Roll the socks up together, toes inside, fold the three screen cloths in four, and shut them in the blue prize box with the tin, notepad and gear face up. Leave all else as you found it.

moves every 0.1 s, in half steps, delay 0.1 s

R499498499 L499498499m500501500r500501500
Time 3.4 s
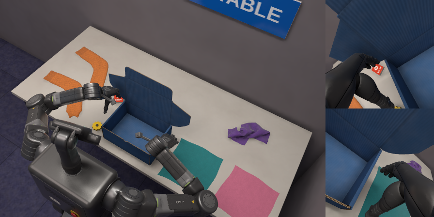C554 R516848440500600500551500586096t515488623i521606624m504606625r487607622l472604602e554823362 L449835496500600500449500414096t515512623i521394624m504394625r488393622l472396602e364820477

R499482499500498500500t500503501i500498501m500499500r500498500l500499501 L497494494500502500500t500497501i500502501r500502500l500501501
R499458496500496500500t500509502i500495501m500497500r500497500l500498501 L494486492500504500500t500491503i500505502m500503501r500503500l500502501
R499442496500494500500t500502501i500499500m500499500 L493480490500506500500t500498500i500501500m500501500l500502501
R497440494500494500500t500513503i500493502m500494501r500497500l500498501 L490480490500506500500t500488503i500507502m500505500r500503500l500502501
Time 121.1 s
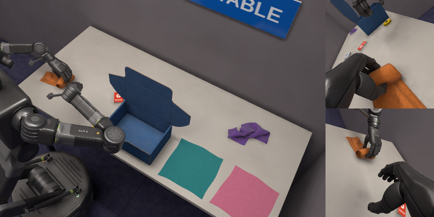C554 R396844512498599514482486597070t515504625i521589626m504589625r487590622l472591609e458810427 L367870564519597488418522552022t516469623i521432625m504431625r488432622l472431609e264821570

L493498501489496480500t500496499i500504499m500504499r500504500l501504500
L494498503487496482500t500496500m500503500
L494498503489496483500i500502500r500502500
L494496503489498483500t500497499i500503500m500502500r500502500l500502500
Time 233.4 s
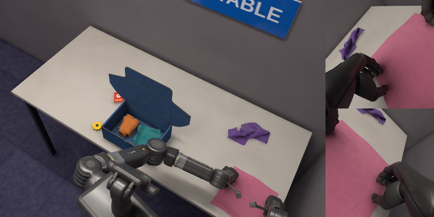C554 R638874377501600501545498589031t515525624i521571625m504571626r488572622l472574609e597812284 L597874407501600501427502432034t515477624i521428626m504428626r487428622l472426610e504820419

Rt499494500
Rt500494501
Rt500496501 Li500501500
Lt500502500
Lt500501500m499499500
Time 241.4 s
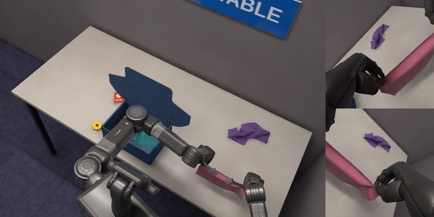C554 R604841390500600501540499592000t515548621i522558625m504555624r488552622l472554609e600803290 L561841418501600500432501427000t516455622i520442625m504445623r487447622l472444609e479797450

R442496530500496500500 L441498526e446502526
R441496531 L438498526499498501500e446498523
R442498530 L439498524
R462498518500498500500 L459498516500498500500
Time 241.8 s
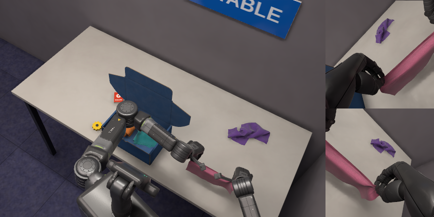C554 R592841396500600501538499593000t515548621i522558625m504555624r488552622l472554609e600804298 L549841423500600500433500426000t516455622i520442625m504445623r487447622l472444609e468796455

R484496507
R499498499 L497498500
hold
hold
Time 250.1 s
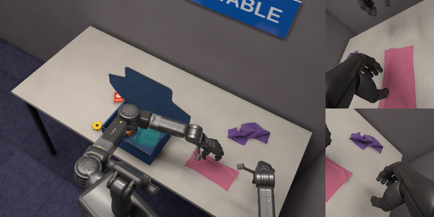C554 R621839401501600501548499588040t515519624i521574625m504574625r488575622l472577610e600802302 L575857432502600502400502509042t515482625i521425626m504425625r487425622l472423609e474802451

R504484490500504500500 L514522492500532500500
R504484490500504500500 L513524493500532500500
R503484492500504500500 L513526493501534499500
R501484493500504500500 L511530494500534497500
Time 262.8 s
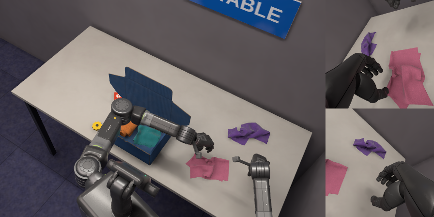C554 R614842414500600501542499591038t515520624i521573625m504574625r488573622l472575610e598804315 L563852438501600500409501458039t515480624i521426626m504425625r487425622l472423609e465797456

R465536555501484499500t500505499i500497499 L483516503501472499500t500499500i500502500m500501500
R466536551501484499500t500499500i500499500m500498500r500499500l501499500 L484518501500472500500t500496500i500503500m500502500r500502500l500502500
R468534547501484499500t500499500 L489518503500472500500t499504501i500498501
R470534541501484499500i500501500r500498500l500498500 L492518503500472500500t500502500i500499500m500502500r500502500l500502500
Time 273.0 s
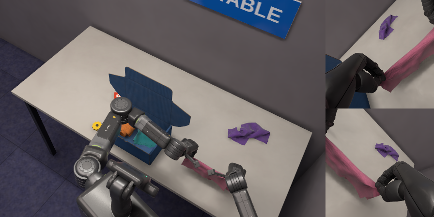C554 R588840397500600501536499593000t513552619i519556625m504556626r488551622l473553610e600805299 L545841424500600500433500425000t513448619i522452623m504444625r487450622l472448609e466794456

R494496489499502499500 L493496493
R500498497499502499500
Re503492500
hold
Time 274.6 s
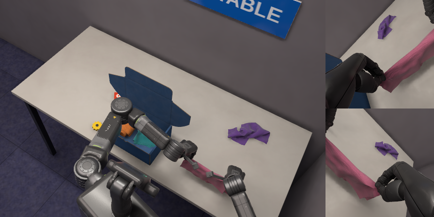C554 R587840396500600501537499593000t513552619i519556625m504556626r488551622l473553610e600804298 L544840423500600500433500426000t514448619i522452623m504444625r487450622l472448609e466794456

hold
hold
hold
hold
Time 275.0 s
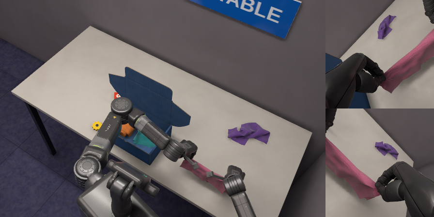C554 R587840396500600501537499593000t513552619i519556625m504556626r488551622l473553610e600804298 L544840423500600500433500426000t514448619i522452623m504444625r487450622l472448609e466794456

hold
hold
R503512500497500500500 L496512504
R504524499496500501500 L496524504497500503500
R506532500496500501500 L496532507
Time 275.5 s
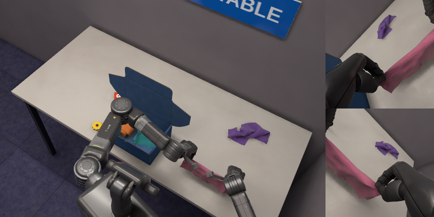C554 R587842396500600500537501593000t514552619i519556625m504556626r488551622l473553610e600805298 L544843423500600499433499426000t514448619i522452623m504444625r487450622l472448609e466795456

R507532504494500500500 L499530510496500504500
R511532511493500501500 L503530517496498504500e494508500
R516528521493500501500 L510530524496498504500
R520528528493500501500 L516530533496500504500
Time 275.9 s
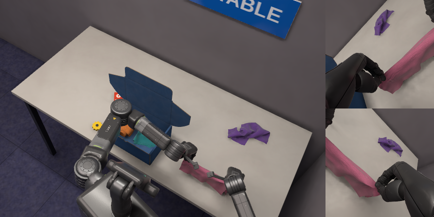C554 R589848398498600496537505593000t514552619i519556625m504556626r488551622l473553610e599807301 L545849425497600496433495426000t513447619i522452623m504443626r487450622l472448609e465798455

R524530533493500501500 L518530538494500506500
R524530535 L518530541
R524530535 L518530538
R525532534 L517532537
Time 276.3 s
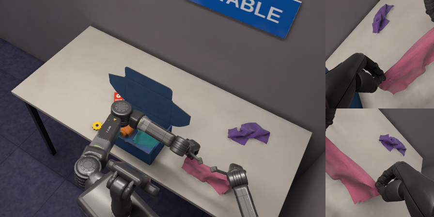C554 R593855405496600493537508593000t514552619i519556625m504557626r488551622l473553610e598809308 L550855433494600493433491426000t513447619i522452623m504442626r487450622l472448609e465800455

R524532533 L517532537
R524534533 L518534538
R525534534 L518534538504498499500e507510496
R525534531503500497500 L517534537
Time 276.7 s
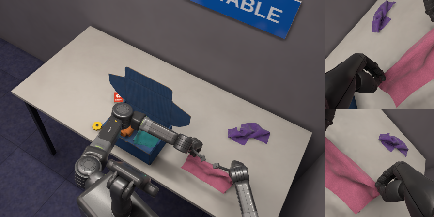C554 R598861413496600493537508593000t514552619i519556625m504557626r488551622l473553610e596812315 L554862440495600493433492426000t513447619i522452623m504442626r487450622l472448609e466803454

R523534528 L516532535
R518532524 L513530530503500497500
R517528520503500497500 L511528525
R514524517 L507526521
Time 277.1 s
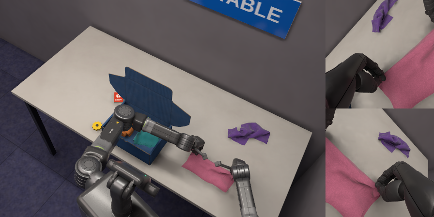C554 R601868418497600495537506593000t514552619i519556625m504557626r488551622l473553610e594815319 L558868445496600495433493426000t513447619i522452623m504443626r487450622l472448609e467806453

R513522513 L504522518504498499500
R508514506500500497500 L501512513
hold
R503500497 L497500503500500500500
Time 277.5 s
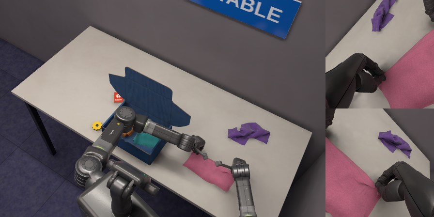C554 R603871421498600495537505593000t514552619i519556625m504557626r488551622l473553610e593816321 L559871448497600496433495426000t513447619i522452623m504442626r487450622l472448609e468807453

hold
hold
hold
R503500500 L499500504
R501500501t505517490 L501498504t505483490
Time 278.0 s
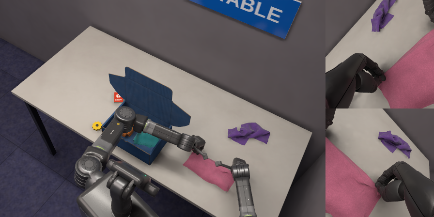C554 R603871421498600495537505593000t514552619i519556625m504557626r488551622l473553610e593816321 L559871448497600496433495426000t513447619i522452623m504443626r487450622l472448609e468807453

R503498503t504508496i501489495m500495497r500504500l499504500 L501498504t504493496i499504498m500506496r500495500l499496501
R503496503t502496502i501495498m500498498r500505500l500505500 L500496506t503505502i499498501m500504498r500494500l500495500
Rt501479505i501506500m500506499r500508499l500511500 L500496506t502521505i499486503m500495499r500491499l500491500
R500494500501500499500t501482505i500502500m500502500r500505500l500505500 L500492503t502518505i500491502m500500499r500495500l500495500
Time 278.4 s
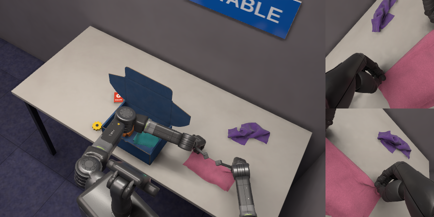C554 R604871421498600495537505593000t514547621i521557625m504557624r488556621l473559610e593816322 L560871449497600496433495426000t511450620i521450623m504443625r487444622l472443609e468807452

R497488500t501482504i500507501m500507501r500509500l500508500 L499488499501500499500t504521505i500487502m500494500r500492500l501493500
R497480497504500499500t500494501i500503500m500502500r500504500l500503500 L497482494503500497500t501507501i500496500m500498500r500497500l501497500
R496470493504500499500t500492500i500508500m500507500r500508500l500507500e508486489 L496472493504500496500t500508500i500493500m500493500r500493500l500492500
R493462490504500499500t500499500i500501500m500501500r500501500l500501500e511482486 L493462490504500496500t500502500i500498500m500498500r500498500l500497500
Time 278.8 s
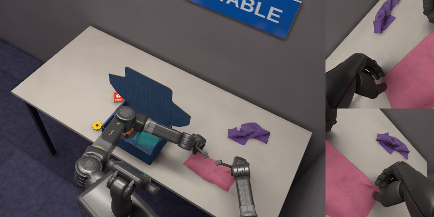C554 R603867421499600497537503593018t515530625i521563625m504563625r488564621l472566610e594815321 L560868448498600497433497426017t515469624i521438625m504437625r487437621l473436609e468806453

R492454489504500499500t500495500i500506500m500506500r500506500l500506500 L492452489504500496500t500507500i500493500m500493500r500493500l500493500e494474508
R490452487504500499500t500491500i500509500m500509500r500509500l500510500 L490450487503500497500t500510500i500490500m500490500r500490500l500490500
R493464490 L493466490t500509500
hold
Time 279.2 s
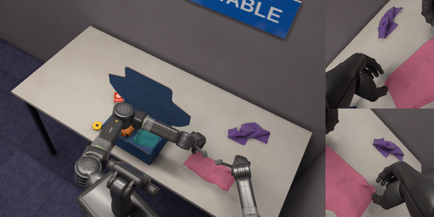C554 R602859419500600500537500593036t515521625i521573625m504573625r488573622l472576610e596812317 L558859446501600500433500426037t515479624i521427625m504427625r487427622l472425610e466802455

R499498499500500500500 L499498499500500500500
hold
hold
R513486487500502500500 L506494489500512500500t500502500i500498500m500499500r500498500l500498500
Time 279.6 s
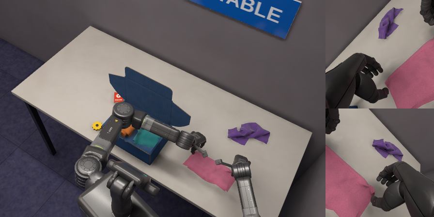C554 R602859419500600500537500593040t515519624i521574625m504574625r488575622l472577610e596812317 L558859446500600500433500426040t515481624i521426625m504425625r487425622l472423609e466802455

R528476475 L514490480500526500500t500503500i500497500m500497500r500497500l500497500
R535468467500504500500 L518488476501532499500r500497500l500497500
R532470467500504500500 L518488476501532499500t500502500i500497500m500497500r500497500l500498500
R531472472500504500500 L518490476500532500500t500503500i500497500m500498500r500497500l500497500
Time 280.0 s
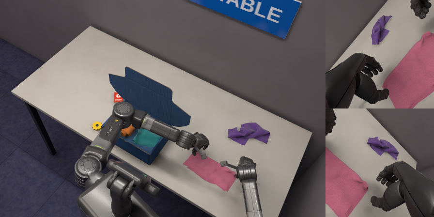C554 R608854413500600500540500592040t515519624i521574625m504574625r488575622l472577610e598809312 L562857442501600500420501440046t515484624i521423625m504422625r487422622l472420609e467801455

R531474472500504500500 L517492477500534500500m500498500
R528472475500504500500 L516494479499534499500t500503500i500497500m500497500r500497500l500497500
R524472476500504500500 L516496479500532497500e503492500
R520474477500504500500 L514496480500532497500t501503500i500497500m500497500r500497500l500497500
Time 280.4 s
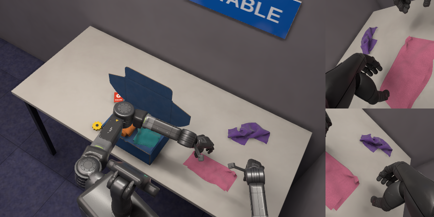C554 R615849408500600500542500591040t515519624i521574625m504574625r488575622l472577610e599807307 L566857438501600500408501461053t514487624i521419625m504419625r487419622l472416610e468800454

R520476477500504500500 L514498480500532500500
R517476480500504500500 L514498483500532500500t500503500i499497500m500497500r500497500l501497500
R514476483500504500500 L514498483500532500500r500498500l501499500
R511476486500504500500 L513500484499532499500t500503500i500498500m500498500r500498500l500499500
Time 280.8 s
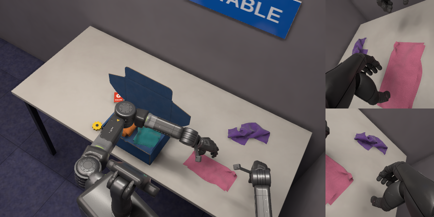C554 R619844404500600500545500589040t515519624i521574625m504574625r488575622l472577610e600805304 L569857434501600500401501483059t515490624i521416625m504416625r487416622l473413609e469799454

R508476489500504500500 L513504482499532499500i500498500m500498500r500498500l500499500
R507478487499504499500 L514510483500532497500t500502500l500498500
R507478487499504499500 L516514482501532499500t500502500i500498500m500498500r500498500l500498500
R507476487500504500500e503484492 L514520483500532500500
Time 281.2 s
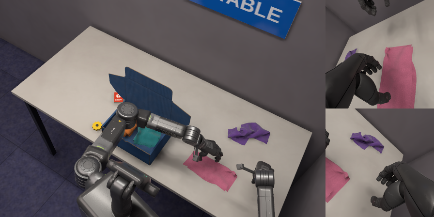C554 R621840402500600500547500588040t515519624i521574625m504574625r488575622l472577610e600803303 L572859431501600500400501506063t515492624i521414625m504414625r487414622l472411609e472800453

R506476489500504500500 L514522483499532499500t500502500i500498500m500498500r500498500l500499500
R504478490500504500500 L513524484499532499500
R503480492500504500500 L511526486501532499500t500502500i500498500m500498500r500498500l500498499
R501480493500504500500 L508528489501532499500
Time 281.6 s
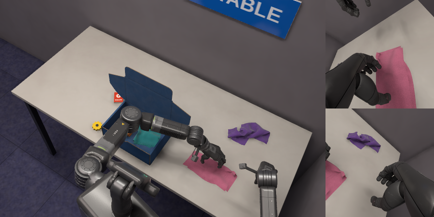C554 R622836400500600500550500587040t515519624i521574625m504574625r488575622l472577610e601800301 L576864427501600499404502529067t515494624i521412625m504412625r487412622l472410609e476805450

R501484493500504500500 L507526490499532499500t500502500m500498500l500498499
R500488494500504500500 L504524493499534499500i500499500r500499500l500499500
R500492497500504500500 L503520494500532500500l500499500
L500520497501520499500e514512489
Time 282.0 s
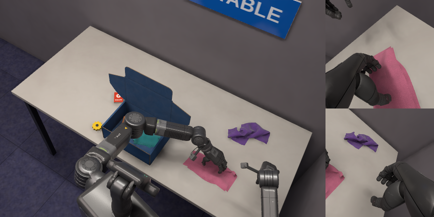C554 R623834399500600500552500585040t515519624i521574625m504574625r488575622l472577610e601799300 L577870426501600498414502550070t515496624i521411625m504410625r487410622l472408608e480810446

L499518499
L496516501
L497512500
L497510500
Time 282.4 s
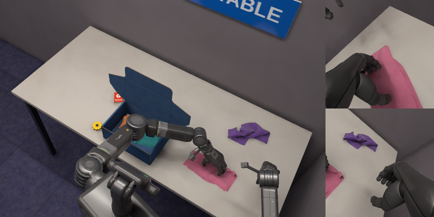C554 R623834399500600500553500585040t515519624i521574625m504574625r488575622l472577610e601800301 L577874426502600499415502553070t515496624i521411625m504410625r487410622l472408608e481812445

L497506500
L497504500
L497504500
hold
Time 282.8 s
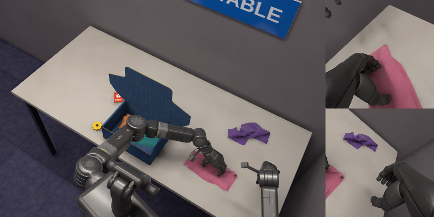C554 R623834399500600500553500585040t515519624i521574625m504574625r488575622l472577610e601800301 L578874425502600499415502553071t515496624i521411625m504410625r487410622l472408608e481812445

hold
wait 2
R496496501
hold
hold
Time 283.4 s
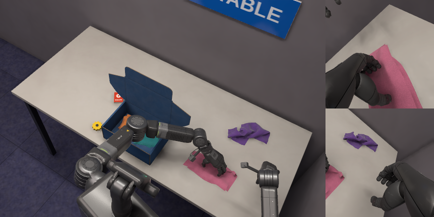C554 R623834399500600500553500585040t515519624i521574625m504574625r488575622l472577610e601800301 L578874426502600499415502553071t515496624i521411625m504410625r487410622l472408608e482812445

hold
Lt500495500i500503500m500501500r500505500l500505501
Lt500485500i500508500m500504500r500506500l500506501
Lt501475499i500513500m501507500r500506500l500505500
Lt501476498i500512500m501507500r500505500l500504500
Lt501482497i500510499m500508499r500507500l500506500
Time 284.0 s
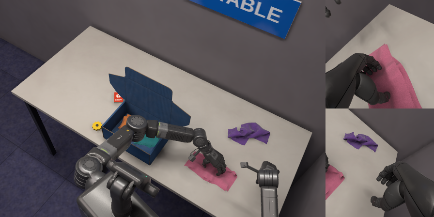C554 R623834399500600500553500585040t515519624i521574625m504574625r488575622l472577610e601800301 L577874426502600499415502553047t515481624i521421625m504416625r487416622l472415609e482812445

Lt501493498i500507499m500508499r500510500l500510500
R497498500 Lt500500501m500507500r500510500l500510500
Lt500504501i500502500r500508500l500507500
Li500501501m500503501l500504500
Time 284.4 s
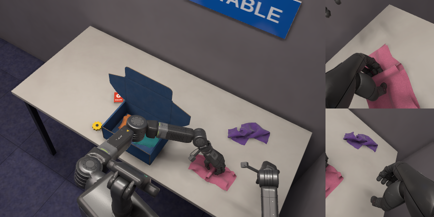C554 R623834399500600500553500585040t515519624i521574625m504574625r488575622l472577610e601800301 L578875426502600499415502553028t516470622i521429624m504424625r487428622l472426609e481813445

Lt499507501i500498501m500500501r500499500l500499500
Lt499512502i500493501m500496501r500492500l500493500
Lt499514501i500490500m500494500r500489500l500489500
Lt500513501i500491500m500494500r500491500
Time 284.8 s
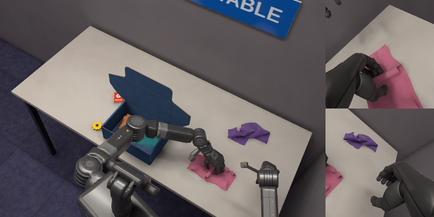C554 R623834399500600500553500585040t515519624i521574625m504574625r488575622l472577610e601800301 L578874425502600499415503553038t515477624i521425625m504424626r487425622l472423609e481812445

Lt500511501i500496500
Lt500509501
Lt500508500
Lt501501500i500503500m500502500r500503500l500502500
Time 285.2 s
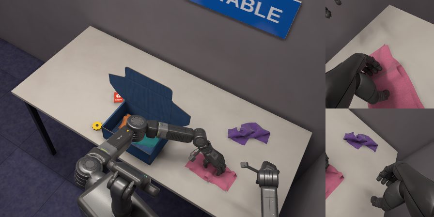C554 R623834399500600500553500585040t515519624i521574625m504574625r488575622l472577610e601800301 L578874425502600499415502553054t514488625i521419625m504419625r487418622l472417609e482812445

Lt501491500r500506500l500505500
Lt502480497i500508499m500504499
Lt502470494i500513498m500506498
Lt503469491i500516497m500509498r500504500l500504500
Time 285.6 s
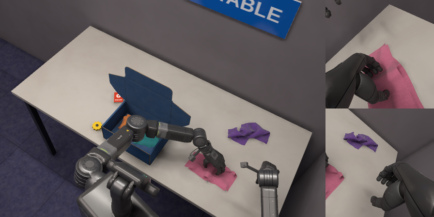C554 R623834399500600500553500585040t515519624i521574625m504574625r488575622l472577610e601800301 L577875426502600499415502553038t515476623i521425625m504422625r487424622l472422609e481812445

Lt502482495m500509499r500506500l500506500
Lt500498501i500504500m500506500r500508500l500508500
Lt499506504m500503501r500506500l500506500
Lt498510504i500497501m500500501r500502500l500502500
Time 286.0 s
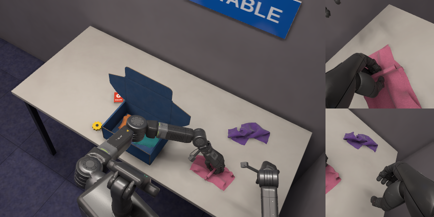C554 R623834399500600500553500585040t515519624i521574625m504574625r488575622l472577610e601800301 L577875426502600499415502553006t517456619i521438623m504432623r487431622l472429609e481813445

Lt498516504i500493502m500497501r500497500l500497500
Lt499519504i500490502m500495502r500494500l501494500
Lt499516503i500491502
Lt500514502i500493501
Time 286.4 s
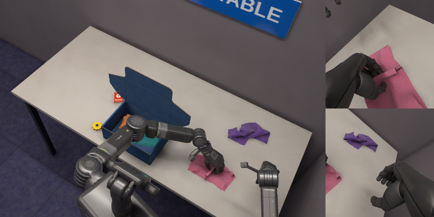C554 R623834399500600500553500585040t515519624i521574625m504574625r488575622l472577610e601800301 L578874425502600499415503553027t515471623i521430625m504429625r487428622l472426609e481812445

Lt500512501i500498500m500499500l500499500
Lt500510501
Lt500502501i500504500m500503500r500503500l500502500
Lt500494499m500502499r500506500l500506500
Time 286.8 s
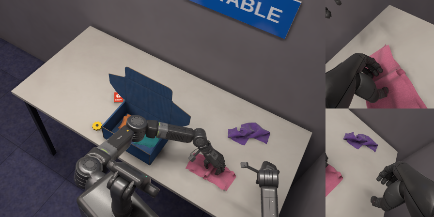C554 R623834399500600500553500585040t515519624i521574625m504574625r488575622l472577610e601800301 L578874425502600499415502553039t515480624i521426625m504427626r487427622l473424609e482812445

Lt501481496i500508498m500505498
L496504501500500500500t503470491i500513496m500508497r500504500l500505500
Lt503471490i500514496m500508498
L499500499t502480492i500512497m500507499r500503500l500504500
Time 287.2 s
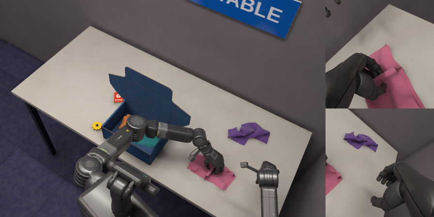C554 R623834399500600500553500585040t515519624i521574625m504574625r488575622l472577610e601800301 L577875426501600499415502553006t517457619i521438623m504435623r487433622l473431609e481813445

L499498499500500500500t500494498i500506499m500505500r500505500l500504500
Lt500500501i499503500m500502500r500505500l500505500
Lt499504503i499502501m500501501r500505500l500504500
Lt499506503i500501501r500504500l500504500
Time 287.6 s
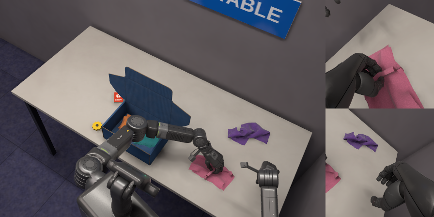C554 R623834399500600500553500585040t515519624i521574625m504574625r488575622l472577610e601800301 L577875426501600499415502553000t517454619i521440623m504440623r487438622l472436609e482813445

Lt499507503i500499501m500500501
Lm500500501r500503500l500503500
Lt499505502i500498501
Lt499505502i500497501m500499501
